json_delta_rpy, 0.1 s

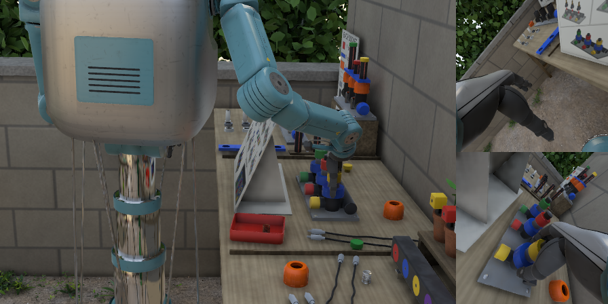R 97 -510 71, 0 0 -100, 100 -6 0, 55, tips 15 11 124, 21 82 125, 4 81 126. L 282 -35 94, 0 0 -100, -100 0 0, 96, tips 15 12 123, 21 -106 124, 4 -106 125. Base. Camera -1495 -416 670, 94 11 -31, 13 -99 2

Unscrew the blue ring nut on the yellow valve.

{"right": {"position": {"x": -0.3, "y": 0.1, "z": 0.0}, "rotation": {"roll": -0.1, "pitch": 0.0, "yaw": 11.8}, "grip": 0.37, "thumb": {"thumb_x": 1.7, "thumb_y": 14.8, "thumb_z": -7.0}, "index": {"index_x": -0.5, "index_y": -10.0, "index_z": -3.3}, "middle": {"middle_x": -0.1, "middle_y": -5.4, "middle_z": -2.0}}}
